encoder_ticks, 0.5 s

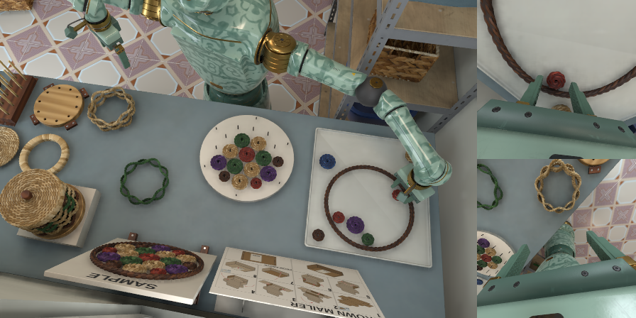R joints 147 51 -85 119 -102 136 -137, 397 -209 281, 1 0 -100, -33 -94 0, 110. L joints 116 95 -96 46 124 -110 -46, 305 790 40, 0 0 -100, -55 -84 0, 51. Torso joints 154. Base. Camera 866 493 1140, -35 -20 -92, -47 88 -1
3718,2627,1077,3398,889,3591,490,110,3371,3126,950,2574,3460,793,1525,51,154,0,0,2048

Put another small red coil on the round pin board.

3718,2626,1077,3398,889,3591,490,110,3344,3125,913,2573,3476,859,1492,51,154,0,0,2048
